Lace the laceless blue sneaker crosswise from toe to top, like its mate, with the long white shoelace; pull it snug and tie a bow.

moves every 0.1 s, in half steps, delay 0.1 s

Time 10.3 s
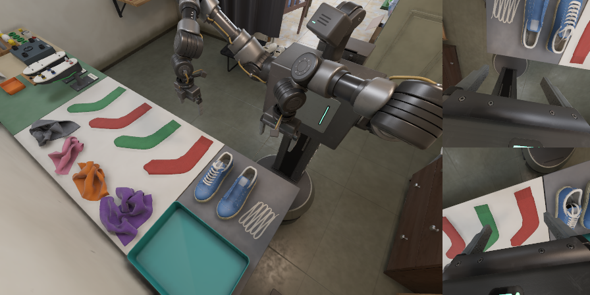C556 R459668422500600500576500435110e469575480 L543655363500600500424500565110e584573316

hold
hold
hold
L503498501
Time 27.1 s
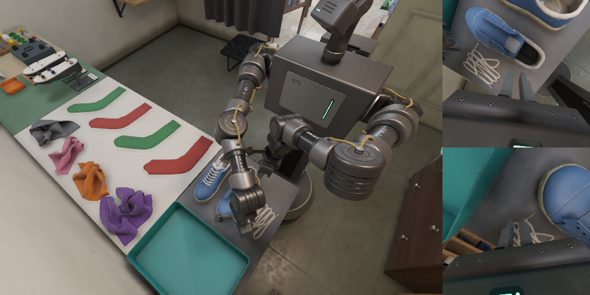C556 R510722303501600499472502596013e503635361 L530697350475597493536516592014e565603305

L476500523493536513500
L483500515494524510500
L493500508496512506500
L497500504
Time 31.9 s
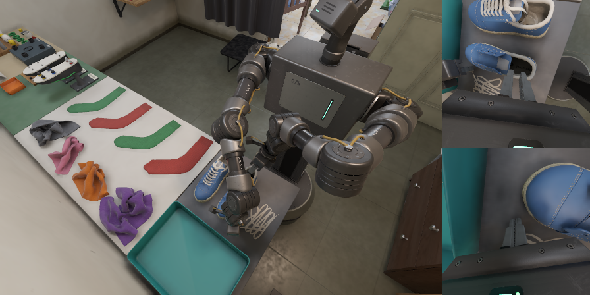C556 R503728305500600501509499600000e501633362 L524697356464593495558526577014e563605307

R492502484500462500500
R493502486500468500500
R496504488500476500500
R496504493500484500500
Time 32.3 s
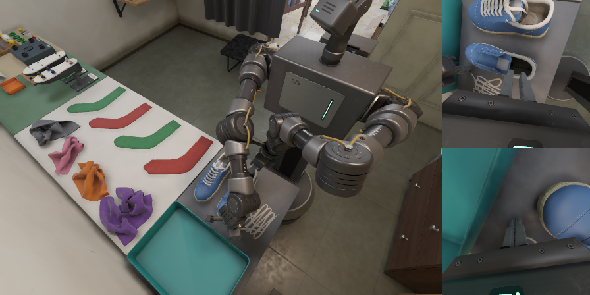C556 R502729302500600500484500599000e506634360 L524697356464593495558526577014e563605307

R498504496500492500514
R499502498500496500500
hold
hold
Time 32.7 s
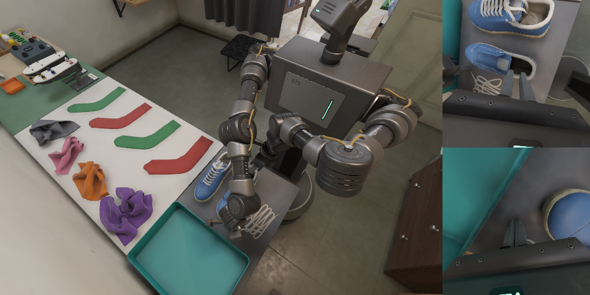C556 R501729301500600500477500597006e508636360 L524697356464593495558526577014e563605307

hold
hold
R503498501
R515486504e495490503
R528472506e489480505
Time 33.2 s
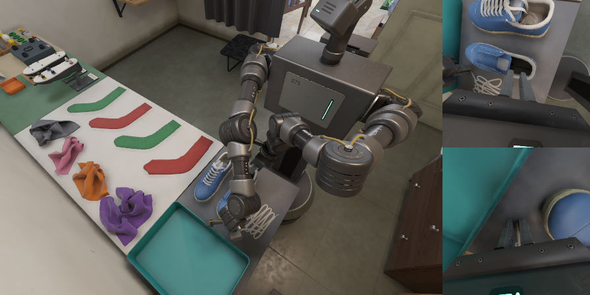C556 R502729301500600500477500597014e508636360 L524697356464593495558526577014e563605307

R538462508e487472504
R536464509
R524476508
hold
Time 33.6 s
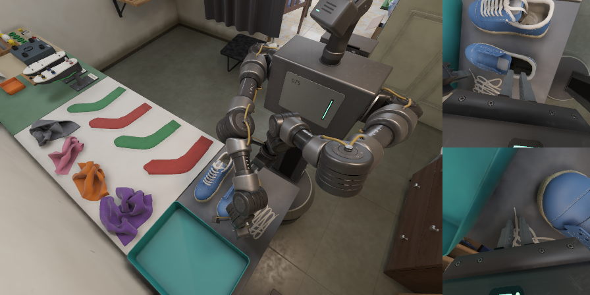C556 R508723302500600500477500597014e505631360 L524697356464593495558526577014e563605307

hold
hold
hold
R500502500500502500500
R499504498500506500500
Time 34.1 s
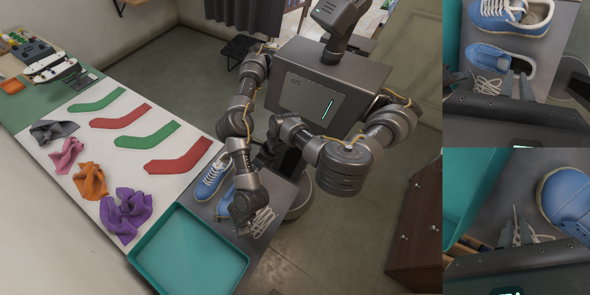C556 R509722302500600500477500597014e505630360 L524698356464593495558526577014e563605307

R496506497500510500500
R496508496500512500500
R494510496500512500500
R496514497500510500500
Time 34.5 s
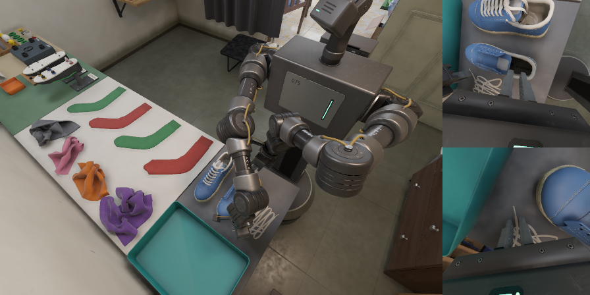C556 R508723302500600500482500598014e506631360 L524697356464593495558526577014e563605307

R496518497500508500500
R499524498
R500524500
R500520500
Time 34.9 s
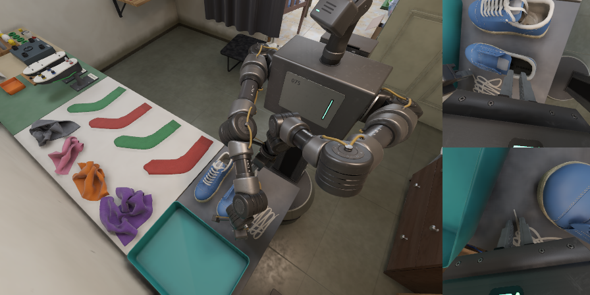C556 R507727301500600501488500599014e508635360 L524697356464593495558526577014e563605307

R498516501
R500510500500500500486
R500506500
R500504500
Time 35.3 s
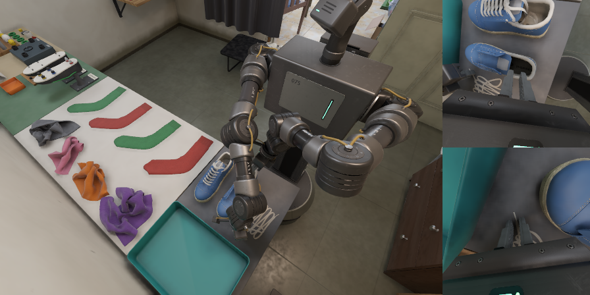C556 R507730302500600500488500599014e509637359 L524697356464593495558526577014e563605307

hold
hold
R499504503500500500500
hold
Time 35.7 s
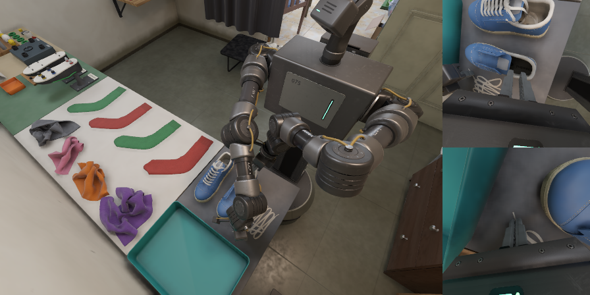C556 R507730301500600500488500599001e509637359 L524697356464593495558526577014e563605307

hold
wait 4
R499496503
R499486503
R501468502
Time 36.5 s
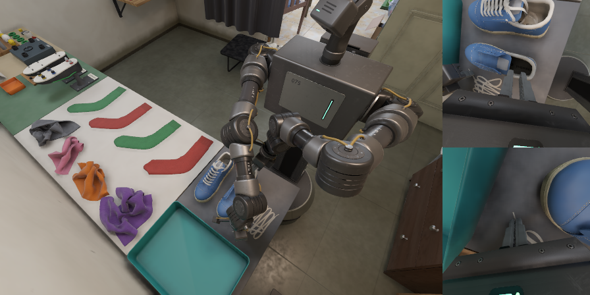C556 R507730301500600500488500599001e508637360 L524697356464593495558526577014e563605307

R503454501499502498500
R506438504501506493500
R506426508500514487500
R510416515502522477500
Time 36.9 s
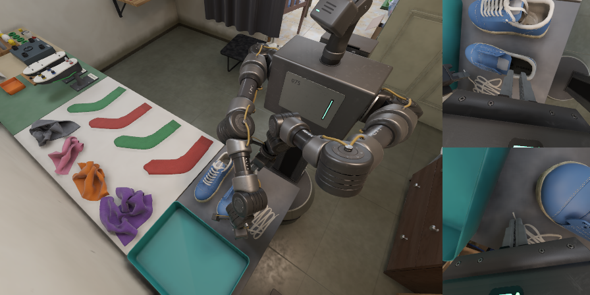C556 R508722302502600500489500599001e505631360 L524697356464593495558526577014e563605307

R513412521501530466500
R515408526501538457500
R515404530502544454500
R516408537504546453500e391478572
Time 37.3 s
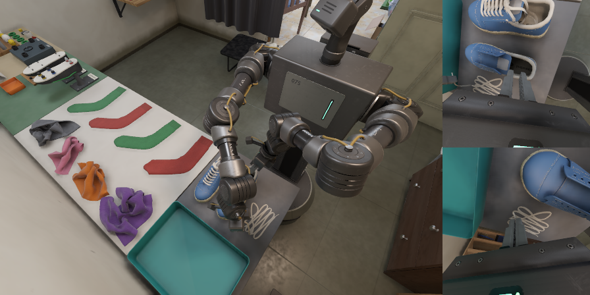C556 R510705305521598498508500600001e491622367 L524697356464593495558526577014e563605307

R516416541506548454500e396488579
R513430549510550457500
R510448551513548462500
R506472548513544469500
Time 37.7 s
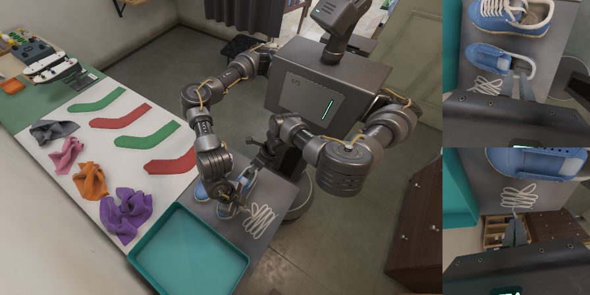C556 R513689312546588490538491592001e471620381 L524698356464593495558526577014e563605307

R502496539513536473500
R499522525511524481500
R497540513507514487500
R499550503504506491500
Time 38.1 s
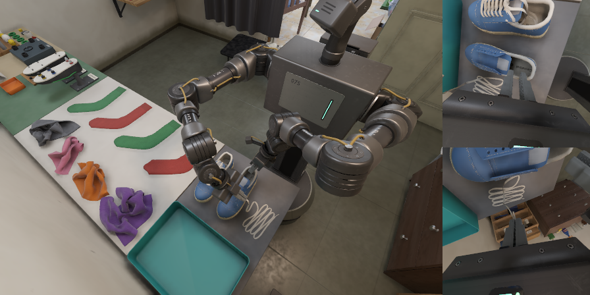C556 R513686320558580484556475579001e460629392 L524697356464593495558526577014e563605307

R496550497
R496540497
R496526497
R499514498500500500500
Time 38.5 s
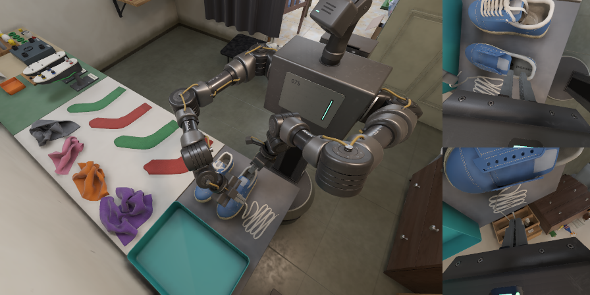C556 R513696320561578484557471577001e460636393 L524698356464593495558526577014e563605307

hold
hold
hold
R498514501
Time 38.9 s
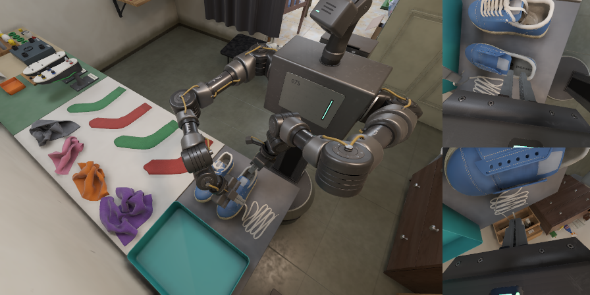C556 R512697320561578484557471577001e460637393 L524697356464593495558526577014e563605307

R497528499
R496536500
R496534500
R496532502
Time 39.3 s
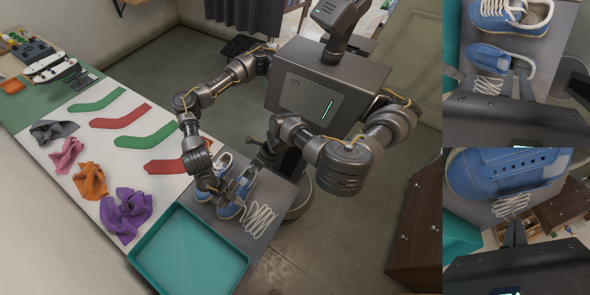C556 R512702320561578484557471577001e461639392 L524697356464593495558526577014e563605307

R497530504
R497518504
hold
hold
